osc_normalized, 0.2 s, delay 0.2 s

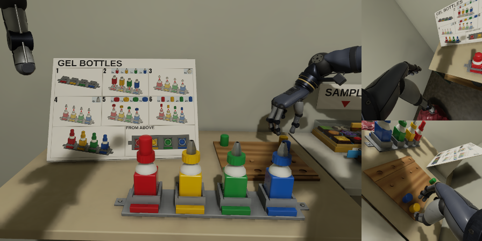R 488 -500 63, 0 0 -100, 59 81 0, 37, tips 15 20 124, 24 72 125, 6 73 125, -10 40 66, -21 39 59. L 523 227 323, 0 0 -100, -100 0 0, 96, tips 15 12 123, 21 -106 124, 4 -106 125, -13 -107 122, -28 -104 102. Base. Camera 201 323 351, 62 -72 -31, -75 -66 2

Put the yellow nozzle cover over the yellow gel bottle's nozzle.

[0.004, -0.002, -0.044, 0.000, 0.000, 0.000, 0.23, 0.000, 0.000, 0.000, 0.000, 0.000, 0.000, 0.000, 0.000, 0.000, 0.000, 0.000, 0.000, 0.000, 0.000, 0.000, 0.000, 0.000, 0.000, 0.000, 0.000, 0.000, -1.00, 0.000, 0.000, 0.000, 0.000, 0.000, 0.000, 0.000, 0.000, 0.000, 0.000, 0.000, 0.000, 0.000, 0.000, 0.000, 0.000, 0.000, 0.000]
